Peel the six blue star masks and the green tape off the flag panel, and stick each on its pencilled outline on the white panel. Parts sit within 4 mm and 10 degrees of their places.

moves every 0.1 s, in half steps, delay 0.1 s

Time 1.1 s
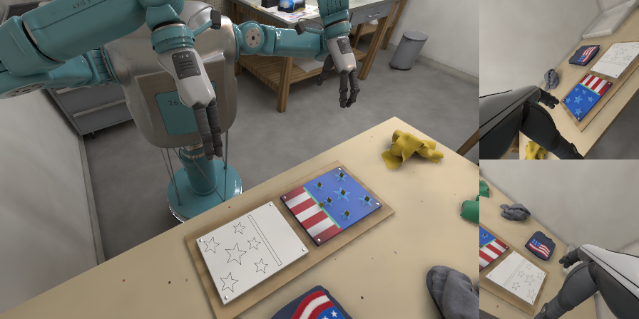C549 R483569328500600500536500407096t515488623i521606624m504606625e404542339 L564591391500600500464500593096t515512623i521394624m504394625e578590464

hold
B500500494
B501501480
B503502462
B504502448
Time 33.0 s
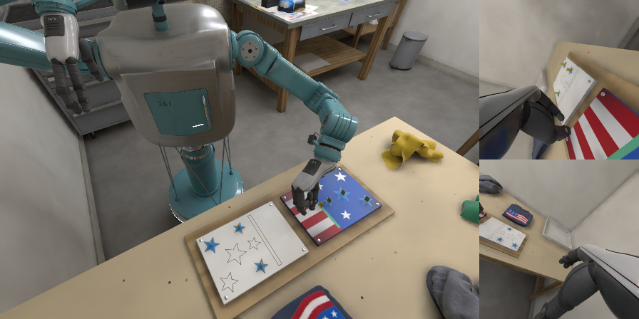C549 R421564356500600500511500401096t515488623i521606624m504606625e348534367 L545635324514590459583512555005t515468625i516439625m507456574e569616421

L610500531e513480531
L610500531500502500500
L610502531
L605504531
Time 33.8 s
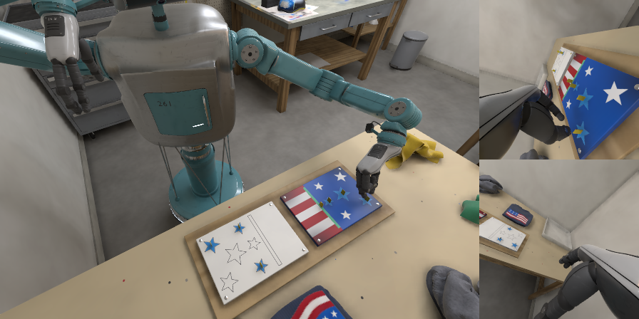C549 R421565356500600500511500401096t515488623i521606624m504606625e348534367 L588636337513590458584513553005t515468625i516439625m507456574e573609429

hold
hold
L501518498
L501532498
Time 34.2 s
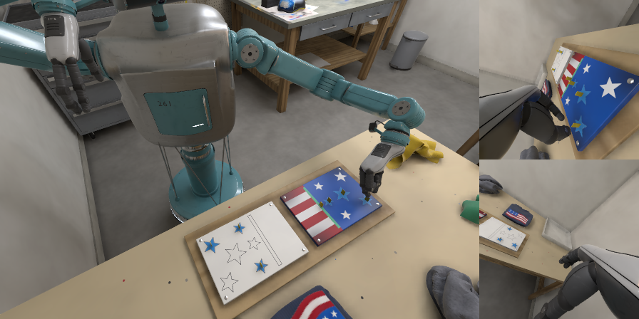C549 R420565356500600500511500401096t515488623i521606624m504606625e348534367 L589636337513590458584513553005t515468625i516439625m507456574e574609429

L500534500
L500524500
L500514500
hold
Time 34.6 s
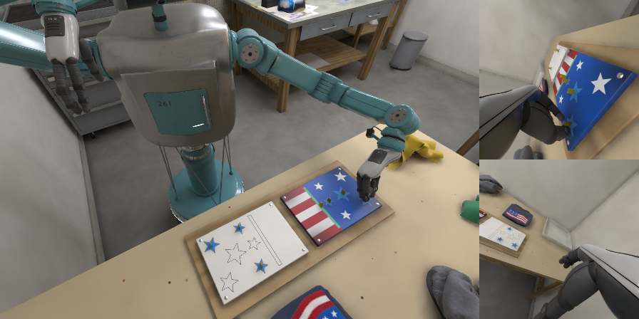C549 R421565356500600500511500401096t515488623i521606624m504606625e348534367 L589642337513590458584512553005t515468625i516439625m507456574e572611429

hold
hold
Lt500495500i500504500
hold
Lt500495500i500504500
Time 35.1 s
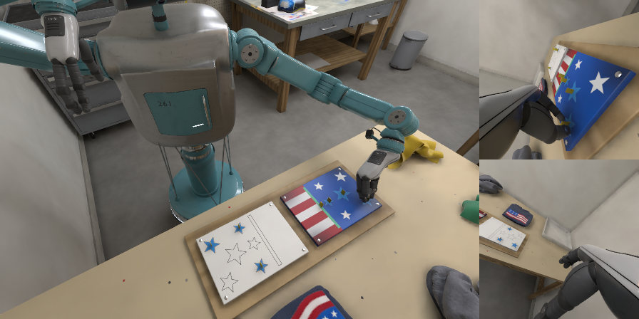C549 R421565356500600500511500401096t515488623i521606624m504606625e348534367 L589643337513590458584512553002t515465625i516441625m507456574e572611429

Lt500495500i500504500
Lt500495500i500504500
Lt500495500i501505500
L498498499502500496500t500498500
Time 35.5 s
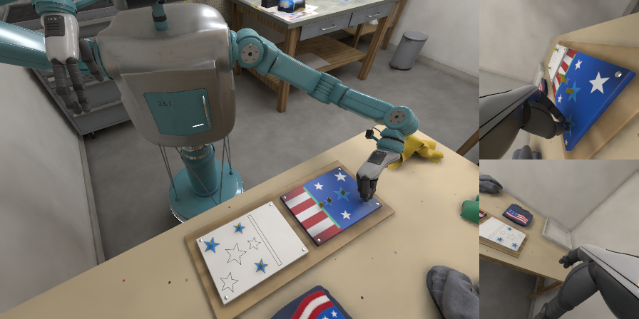C549 R421565356500600500511500401096t515488623i521606624m504606625e348534367 L589643337513590458584512553000t515460625i516445626m507456574e572611429

L495496497507500490500t501495498i501503498
L493482496508500488500t501490496i501507496m500500497
L495460497t501487495i501510495
L479454489t501489496m500500497
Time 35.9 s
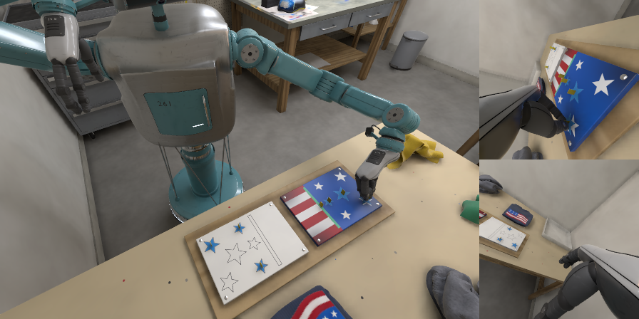C549 R420565356500600500511500401096t515488623i521606624m504606625e348534367 L588640337519591462584505554000t515458624i516446625m507456572e573609429

L449468472m500500497
L422486456499500502500m500500497
L409498449m500500497
L405500449498500504500
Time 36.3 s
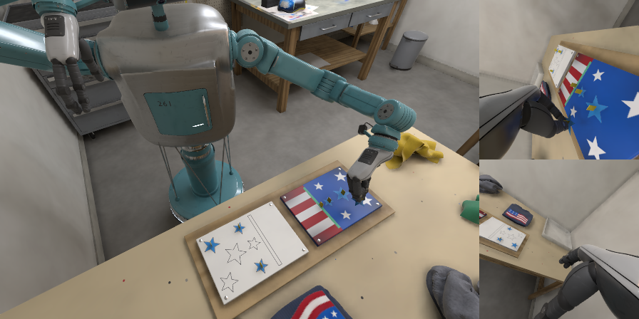C549 R420565356500600500511500401096t515488623i521606624m504606625e348534367 L576634330518591462584505554000t515457624i516447625m507456569e574608426

L403500448m500500497
L404500447
L404500447496500503500
L403502448m500500497
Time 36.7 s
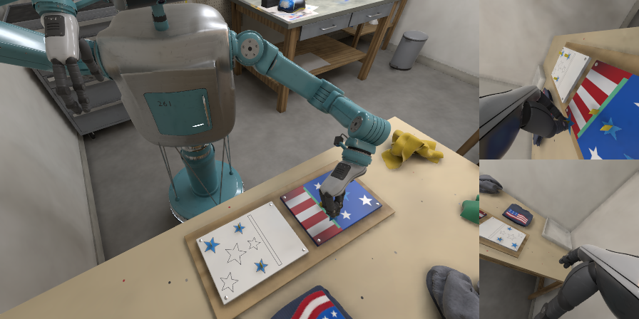C549 R421565356500600500511500401096t515488623i521606624m504606625e348534367 L556634319518591462584507554000t515457624i516447625m507456566e570612417

L403502448
L404500447499502502500
L404500447498502504500
L405500449
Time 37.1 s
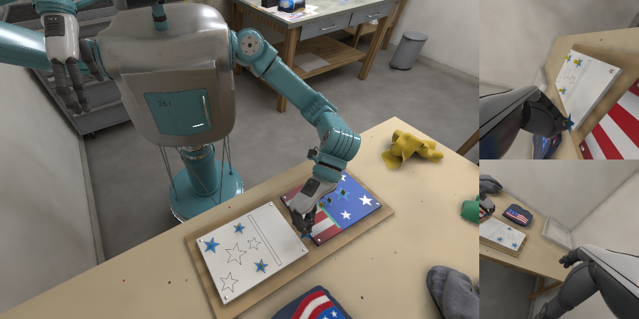C549 R421565356500600500511500401096t515488623i521606624m504606625e348534367 L536635308516590461584508553000t515457624i516447625m507456563e563617404

L405500449
L405500449497500501500
L403502448496500503500
L403502448
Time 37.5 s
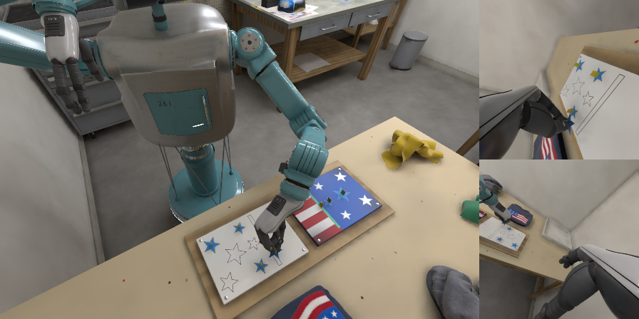C549 R420565356500600500511500401096t515488623i521606624m504606625e348534367 L515635297515590460584510553000t515457624i516447625m507456563e552620390

L405502449
L410504452499500502500
L419508457
L442508468497500501500
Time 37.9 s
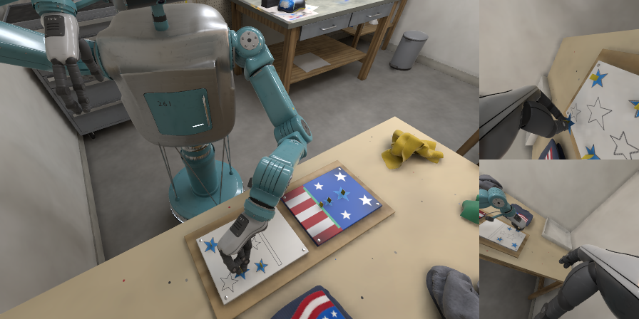C549 R420565356500600500511500401096t515488623i521606624m504606625e348534367 L496636286514590459584511553000t515457624i516447625m507456563e539620378

L474504485
hold
hold
hold
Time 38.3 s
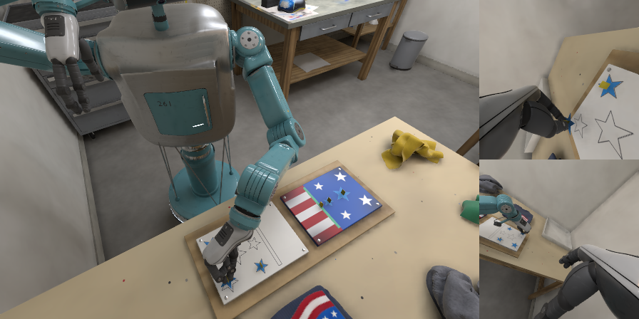C549 R421565356500600500511500401096t515488623i521606624m504606625e348534367 L490637283514590459584512553000t515457624i516447625m507456563e533619375

hold
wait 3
L499518502
L501536503500498500500
L502538501
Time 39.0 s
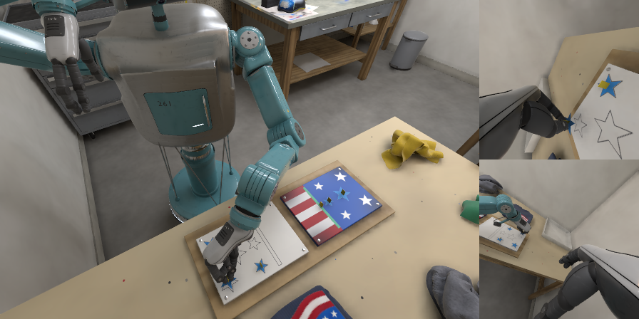C549 R420565356500600500511500401096t515488623i521606624m504606625e348534367 L490638283514590458584512553000t515457624i516447625m507456563e533620375

L502524501
L500512500
hold
hold
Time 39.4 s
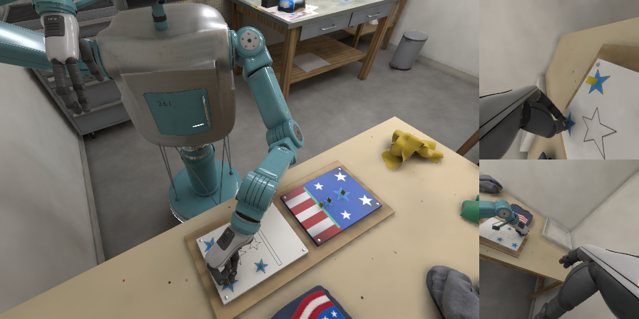C549 R420565356500600500511500401096t515488623i521606624m504606625e348534367 L491643283514590458583512554000t515457624i516447625m507456563e533622377

hold
Lt501495498i501505498
Lt501500500i500500501
Lt500501500i500499500
Lt500502500i500499500
L500502500t500502500i500498499
Lt500503500i499497500
Lt500508500i499493500m500499503
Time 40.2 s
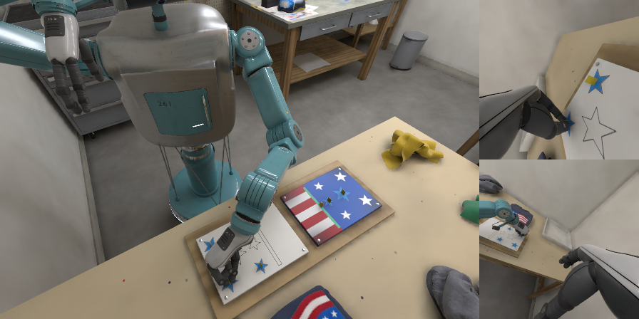C549 R420565356500600500511500401096t515488623i521606624m504606625e348534367 L491644283514590459583512554000t515460624i516444625m507456563e532622377

Lt500510500i499495500m500501504
Lt501510500m499501508
Lt501505500
Lt501503501i500500501
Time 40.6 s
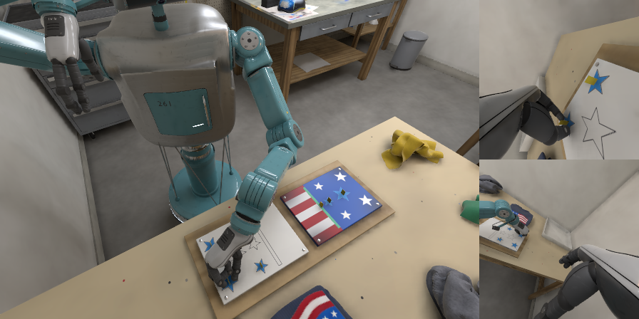C549 R420565356500600500511500401096t515488623i521606624m504606625e348534367 L491643283514590458583512554005t514468624i515439625m507457568e532622377

Lt501501501m500500502
Lm500500502
Lt501500501m500500502
Lm500500502
L500488500t501504501i500497500
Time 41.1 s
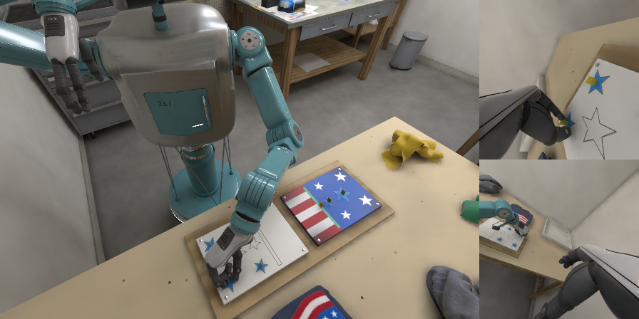C549 R420565356500600500511500401096t515488623i521606624m504606625e348534367 L491643284514590458583512554006t515469625i516439626m506457573e532622377

L500464500
L515450510501504498500t500503500
L543460531505508498500t500500499
L569478546508512497500
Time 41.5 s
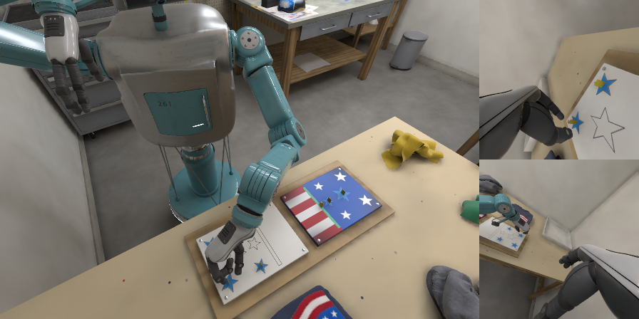C549 R420565356500600500511500401096t515488623i521606624m504606625e348534367 L493636285514590459584511553011t516472625i516436626m506457574e534620376

L585494559510516498500
L591500564511518496500
L593502565511518496500
L593500565511516496500
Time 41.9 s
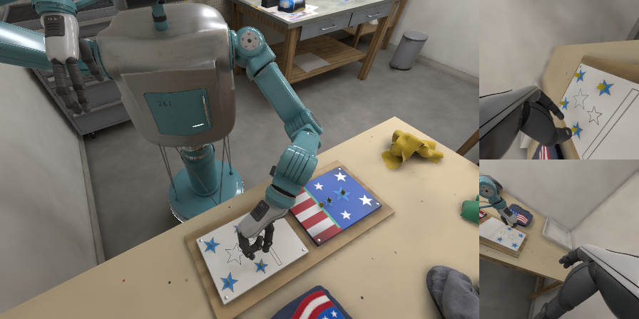C549 R421565356500600500511500401096t515488623i521606624m504606625e348534367 L510635298512592463590506543010t516472624i516436626m506457574e547618384

L593500565511516496500
L593500565513518497500
L593500565513518497500
L593502565512518495500
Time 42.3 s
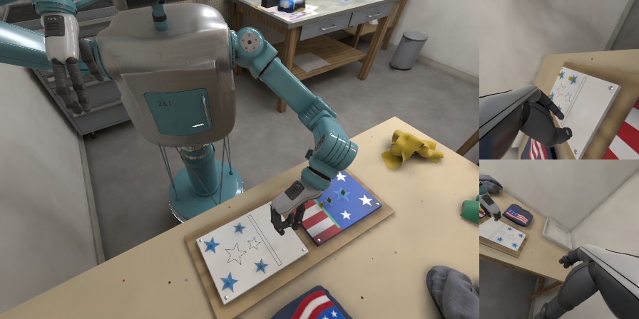C549 R421565356500600500511500401096t515488623i521606624m504606625e348534367 L529634312510595469595501532010t516472624i516436626m506457574e559615394

L593502565512516495500
L593502565513516497500
L593500565513516497500
L593500565511518496500
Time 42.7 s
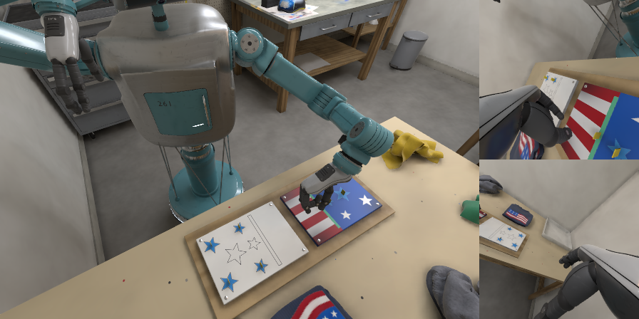C549 R421565356500600500511500401096t515488623i521606624m504606625e348534367 L549635326509596475598496520010t516472624i516436626m506457574e568609404

L592500567512518495500
L586504561512516495500
L576508554509514496500
L554510539508510497500
